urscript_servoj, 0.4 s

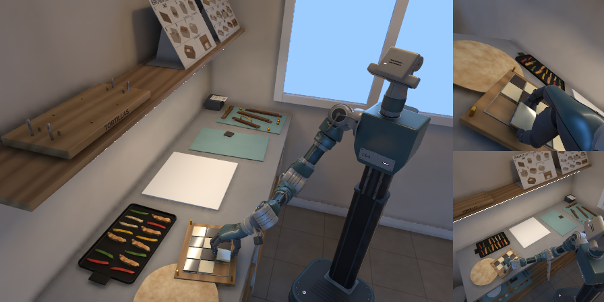R joints 30 14 -19 78 -20 -79 69, 665 -249 44, 19 -8 -98, 60 -78 18, 47, tips 15 14 124, 24 76 125, 6 76 125, -10 43 55, -22 42 50. Torso joints 795. Base. Camera 1269 294 1009, -62 -57 -53, -69 72 3
servoj([0.5318, 0.2381, -0.3355, 1.3695, -0.3504, -1.3867, 1.1978])
rq_move(130)
set_thumb([0.015, 0.014, 0.124])
set_index([0.024, 0.076, 0.125])
set_middle([0.006, 0.076, 0.125])
set_ring([-0.010, 0.043, 0.055])
set_little([-0.022, 0.042, 0.050])
set_torso([0.795])
set_base([0.000, 0.000, 0.0000])

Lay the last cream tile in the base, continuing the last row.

servoj([0.5225, 0.2409, -0.3342, 1.3844, -0.3502, -1.3933, 1.1961])
rq_move(168)
set_thumb([0.015, 0.025, 0.123])
set_index([0.023, 0.071, 0.125])
set_middle([0.006, 0.071, 0.124])
set_ring([-0.010, 0.044, 0.055])
set_little([-0.021, 0.041, 0.051])
